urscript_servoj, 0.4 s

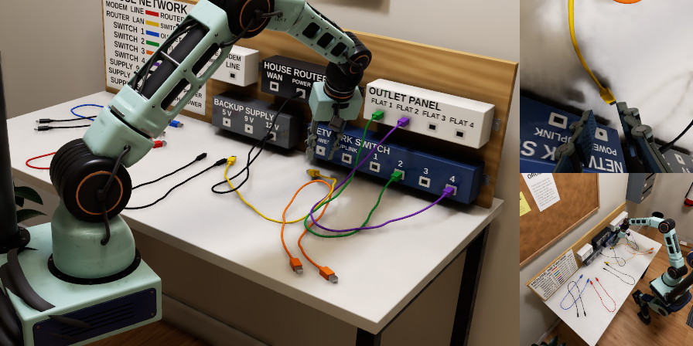R joints 7 39 20 82 14 49 -69, 636 177 873, 15 41 -90, -93 36 1, 32. Torso joints 228. Base. Camera -345 -1007 1492, 52 75 -41, 83 -55 4
servoj([0.1136, 0.6790, 0.3439, 1.4309, 0.2390, 0.8605, -1.2061])
rq_move(196)
set_torso([0.228])
set_base([0.000, 0.000, 0.0000])

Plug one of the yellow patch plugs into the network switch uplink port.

servoj([0.1096, 0.6894, 0.3412, 1.4303, 0.2331, 0.8465, -1.2085])
